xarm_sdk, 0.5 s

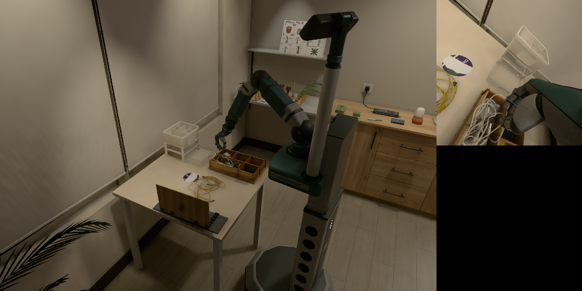R 606 -122 161, -20 -2 -98, 97 -15 -20, 13, tips 16 34 123, 23 62 125, 6 62 124. Base. Camera -329 1239 1151, 50 -70 -51, -82 -58 0
arm.set_servo_cartesian([606.1, -121.7, 161.3, -168.4, 2.7, 81.9])
arm.set_gripper_position(114)
arm.move_thumb(15.5, 34.3, 122.8)
arm.move_index(23.4, 62.1, 124.6)
arm.move_middle(6.3, 62.3, 124.4)
base.move(0.0, 0.0, 0.0)

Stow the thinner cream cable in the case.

arm.set_servo_cartesian([628.9, -89.8, 111.5, -175.5, 4.3, 86.8])
arm.set_gripper_position(186)
arm.move_thumb(14.8, 28.5, 124.3)
arm.move_index(24.1, 64.4, 125.1)
arm.move_middle(6.3, 65.1, 124.9)
base.move(0.1, 0.0, 0.0)
